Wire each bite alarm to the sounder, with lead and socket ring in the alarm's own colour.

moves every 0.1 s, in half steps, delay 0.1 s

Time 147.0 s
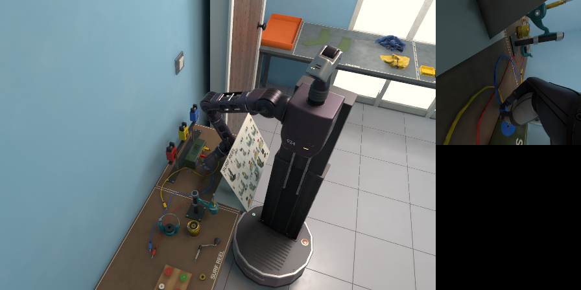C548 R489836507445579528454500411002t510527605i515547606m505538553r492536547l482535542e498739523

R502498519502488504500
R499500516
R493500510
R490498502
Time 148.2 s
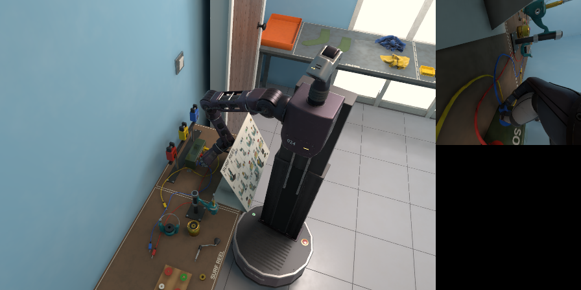C548 R486836511443578526459500409003t511527605i515547606m505538553r492536547l482535542e498737524

Rt503516495i501485495
Rt503517494i502483493
Rt503519493i503480491
Rt504521492i504479490
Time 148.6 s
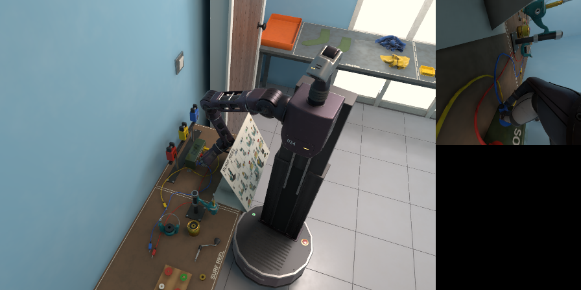C548 R486836511443578526459500409002t511528605i513546606m505538553r492536547l482535542e498737524

Rt504522491i504479490
R495498502
R491498504
R488498503
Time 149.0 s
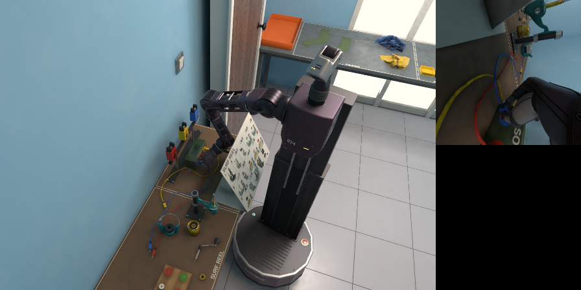C548 R485836512443578526459500409002t511528604i514546606m505538553r492536547l482535542e498737524

R488498503
R490500502
hold
hold
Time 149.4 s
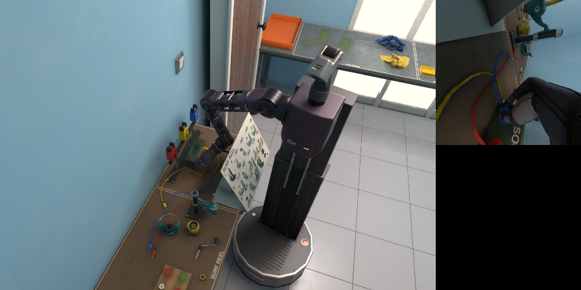C548 R484836512443578525459500409002t512528604i514546606m505538553r492536547l482535542e498737524

R498498501t502516494i502484493
R502498499t501506498i501494498
R502500499t500499500i500501500
R504500498t500497500i499503500
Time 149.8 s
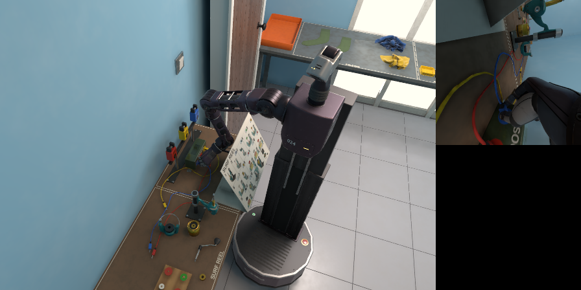C548 R485836512443578526459500409003t511527604i515548606m505538553r492536547l482535542e498737524

R510500498500496500500t501495500i499505500
R518502496500490500500t501493500i498509499m500500502r500499503l500499503
R521504497500488500500t501496500m500499506
R521504497499490498500t501500500i499504499m500499504r500498506l501498505
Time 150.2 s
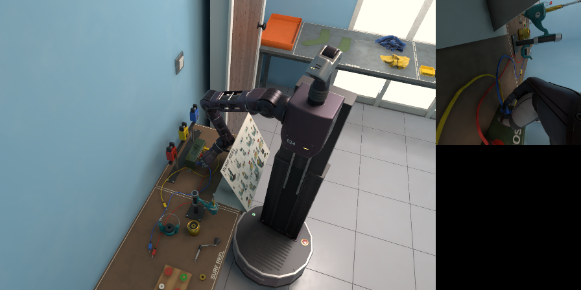C548 R487836512441578522464499407013t512521604i513555606m505538555r492536549l482534544e499738524

Rm500499506r500499503l500499502
R505500498500498500500i500499500m500500504l501498503
Ri500499500m500500504r500500502
Rl501499502
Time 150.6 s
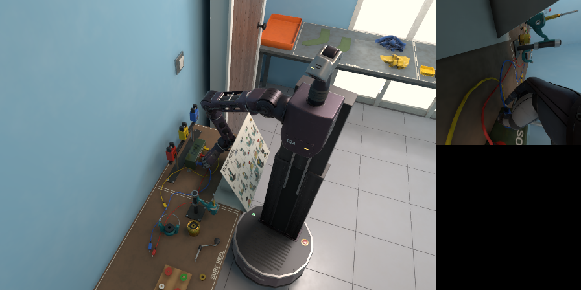C548 R489836512441578521466499406011t513523604i513556605m505537561r492534553l482532548e499738524

Rt500505500i500495500m500500502r500499503l500501502
hold
Ri500495500
Rt500503499i500496499
Rt501511496i502488496m500500498r500501499l500500499
